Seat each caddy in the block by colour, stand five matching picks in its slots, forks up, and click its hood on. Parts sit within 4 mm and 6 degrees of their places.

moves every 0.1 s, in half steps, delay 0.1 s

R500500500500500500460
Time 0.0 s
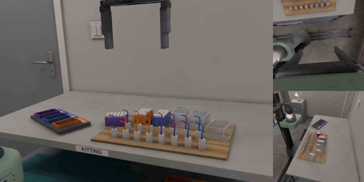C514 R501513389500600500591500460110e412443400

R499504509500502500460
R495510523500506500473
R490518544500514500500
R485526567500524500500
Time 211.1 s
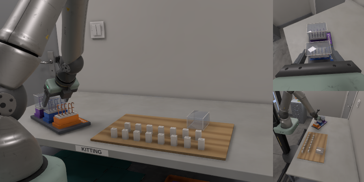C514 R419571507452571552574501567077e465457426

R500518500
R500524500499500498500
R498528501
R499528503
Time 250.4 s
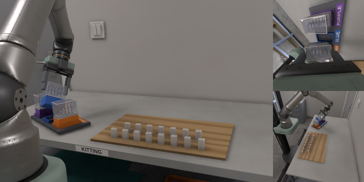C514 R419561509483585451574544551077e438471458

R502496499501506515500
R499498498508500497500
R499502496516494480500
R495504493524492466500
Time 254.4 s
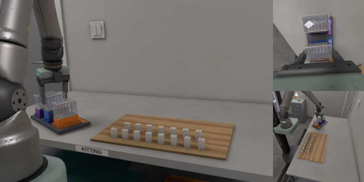C514 R419570507489598513575500566077e436452432

R500510500
R500512500
R500512500
R500510500
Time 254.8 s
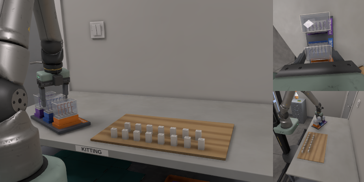C514 R419572507489598514575499566077e436453434

hold
hold
R501506497
hold
hold
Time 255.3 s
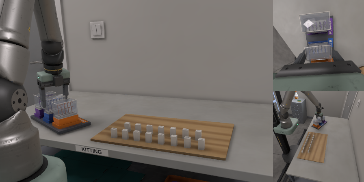C514 R419573507488598514575500566077e436453434

R500500500500500500500
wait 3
R500500500500500500514
hold
hold
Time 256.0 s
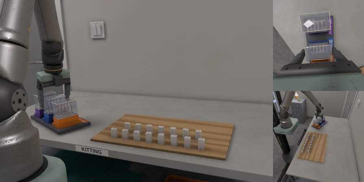C514 R419573507488598514575500566091e436453434

hold
R500496500
R502484499
R502464499
R496436501
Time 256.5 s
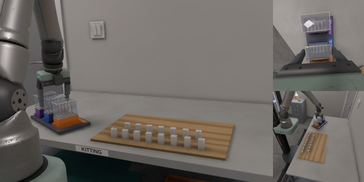C514 R419571507488598514575500566091e436452433

R488424513
R473434531
R458456549
R447482561
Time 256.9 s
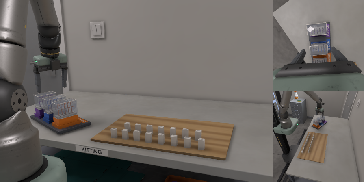C514 R416557510488598514575500566091e434450427

R450504558
R463522540
R478528522
R491528510
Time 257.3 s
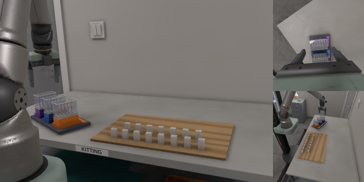C514 R406556521489598513575500566091e431454437

R499522503
R502512499
R500506500
R500502500
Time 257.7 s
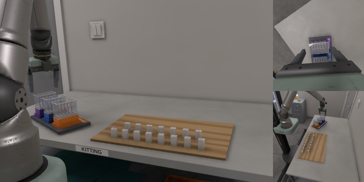C514 R405561523488598513575500566091e431456440

hold
hold
R500514500
R500532500498498501500
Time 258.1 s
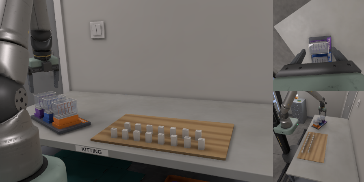C514 R405561523488598514575500566091e431456440

R500542500
R500542500
R499534498
R500526500
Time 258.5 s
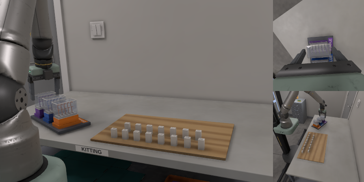C514 R405570523488598513574501567091e431459444

R500512500
hold
hold
R500500500500500500482
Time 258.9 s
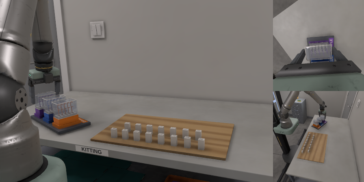C514 R405572522488598513574501567091e431460446

hold
hold
hold
R500494500
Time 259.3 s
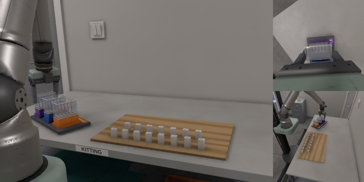C514 R405572523488598513574501567077e431460446

R500484500
R500474500
R500470500
R500472500
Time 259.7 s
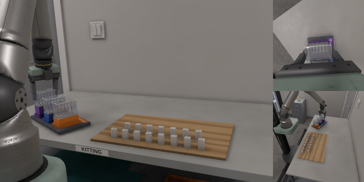C514 R405569522488598513574500567077e431459444

R501478502
R501486502494500496500
R499496503482500485500
R495502504472500476500
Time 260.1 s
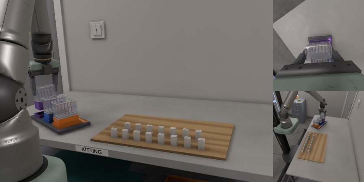C514 R405564523491599509574501567077e431458443

R495504504465500468500
R497504503460500463500
R496502506457500462500
R494500506460500463500
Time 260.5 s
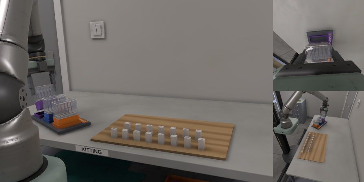C514 R404565524515597481575501567077e421468454

R495500504463500466500
R497500503470500474500
R499498503479500482500
R500496500488502496500
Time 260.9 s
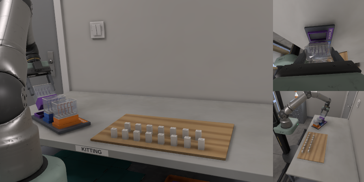C514 R403565525536584458575501566077e411485467

R502496499495506515500
R506494500496510531500
R508492499496514544500
R506490500496518550500
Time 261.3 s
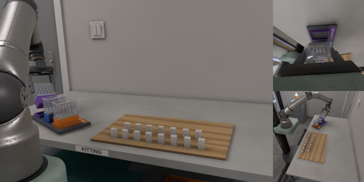C514 R403564525521585452577515562077e414488470

R506486500497518552500
R506486500496516548500
R507488502498514543500
R505492502499512532500
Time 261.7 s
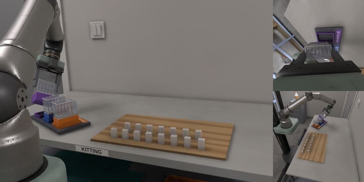C514 R405561525483585450573545552077e429485469

R503492501499508522500
R500496500505502507500
R499500496513498489500
R495502493520494472500
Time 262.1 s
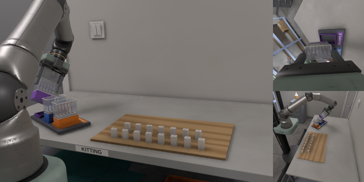C514 R406560525471583453569552550077e436484468

R495504493527490461500
R496504495532488459500
R496500495534488458500
R497498497534490458500
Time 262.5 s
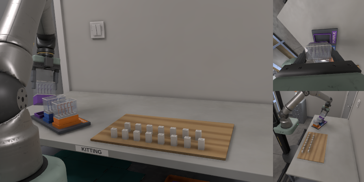C514 R404561524499596471575519563077e427473460

R497498497534490458500
R494498496535488460500
R492496496537488462500
R492494496536490464500
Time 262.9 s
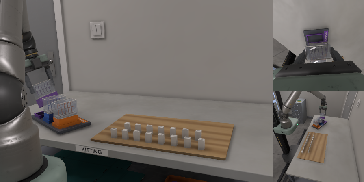C514 R403561523531595499570478569077e416464450

R494494496533490467500
R495496498527492474500
R495496498517496483500
R498500501509498497500
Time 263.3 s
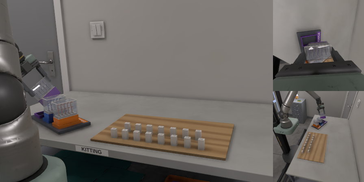C514 R402560522550584523557449564077e406460441

R504504501500498513500
R506506500494500525500
R506510500492502532500
R504510499491500535500
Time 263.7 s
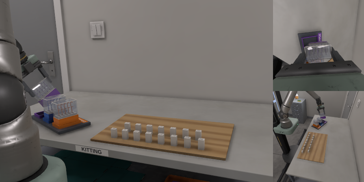C514 R403561522539589523562456565077e408459440

R504508501491500535500
R504508501493500534500
R504508501494500536500
R504506501494500536500
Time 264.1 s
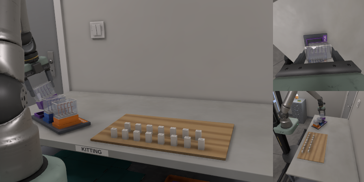C514 R404563522514598517571478567077e418457440

R505504502495500534500
R503504501497500527500
R502502499496500520500
R502506499498500511500
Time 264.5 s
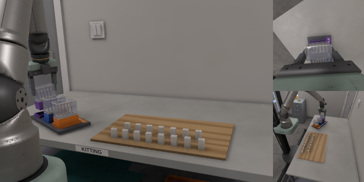C514 R404564522492599513574497567077e429457442

R501512502499500504500
R500516500
R500514500
R500512500
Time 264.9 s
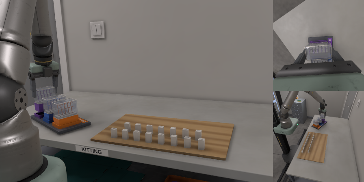C514 R405567523488598512574501567077e432458443

R500508500
hold
hold
R501506497
R501510497500502500500
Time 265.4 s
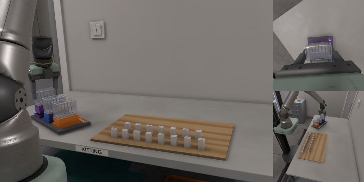C514 R405568523488599512574500567077e432459444

R500512500
R500510500
R500510500
R500510500
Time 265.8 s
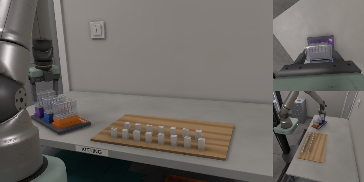C514 R405571522488599512575501566077e432460445

R500510500
R500510500
hold
R500508500500500500500
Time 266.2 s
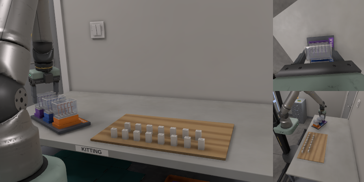C514 R405572522488598513575500566077e432460446

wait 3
R501508497
hold
hold
R500500500
hold
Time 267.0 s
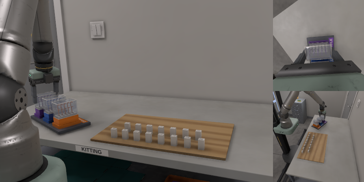C514 R405572522488598513575500566077e432460446

hold
R500500500
R500500500500500500532
hold
hold
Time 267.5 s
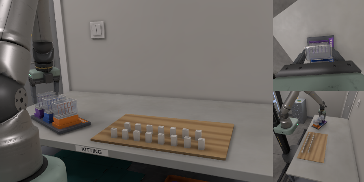C514 R405572522488598513575501566095e432460446

hold
R500496500
R502486499
R501470497500494500500
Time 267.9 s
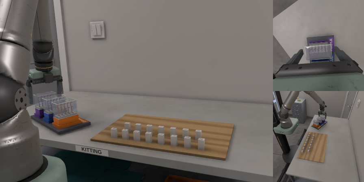C514 R405572522488598513575501566109e432460445

R501450497499482498500
R501438497497462497500
R502436495495434493500
R505440490495414491500
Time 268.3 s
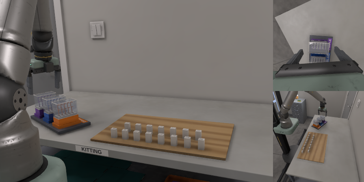C514 R405560522487599509558500581109e434457442

R510442486497408491500
R515444482499406490500
R519446476500406489500
R524454471500408489500
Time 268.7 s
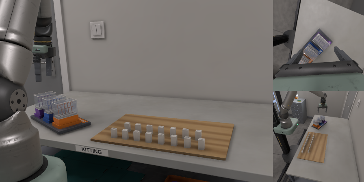C514 R408548518492600500491499600109e438456439

R531462466503410490500
R532472463504424492500
R528482465502456495500
R524492471501484497500
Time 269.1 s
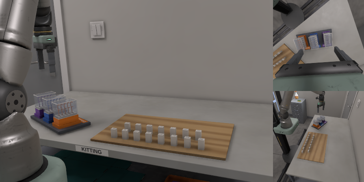C514 R414540511499600500436500577109e440452430

R517496477500496500500
R512498485
R506500492
R505500496
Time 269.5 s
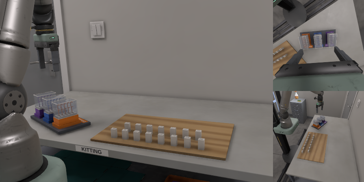C514 R418539506500600500433500575109e440449424

R502500499
R500500500
hold
hold
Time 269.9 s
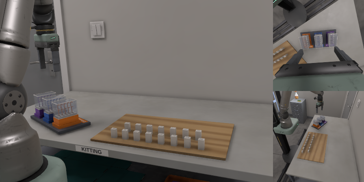C514 R418539506500600500434500575109e440449424

hold
hold
hold
hold
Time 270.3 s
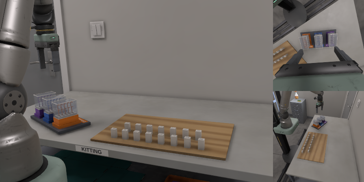C514 R418539506500600500434500575109e440449424

hold
hold
hold
hold
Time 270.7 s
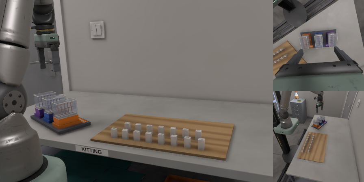C514 R418539506500600500434500575109e440449424

done
